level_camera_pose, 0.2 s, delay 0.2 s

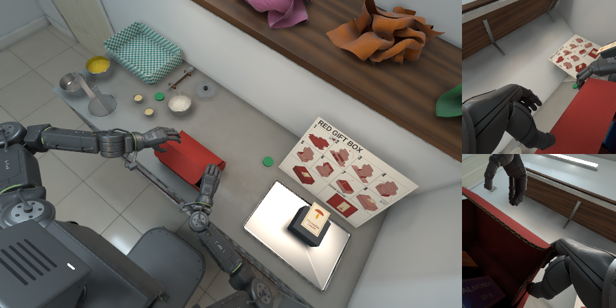R -12 835 294, 16 61 77, 17 -79 59, 35, tips 11 16 104, 18 65 105, 3 63 105, -11 58 102, -23 60 92. L -155 751 361, 40 90 15, -78 43 -45, 52, tips 13 -7 104, 18 -72 105, 3 -72 106, -10 -72 102, -23 -73 92. Base. Camera 967, 8 91 41, 100 -8 0
R497709323516561577517421559035t500500500i500500500m500500500r500500500l500500500 L461688340540590515422543455052t500500500i500500500m500500500r500500500l500500500 B500500500

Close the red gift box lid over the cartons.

R497709324516562577517421559036t502499501i500498500 L472693330533594509413534463052l499500500
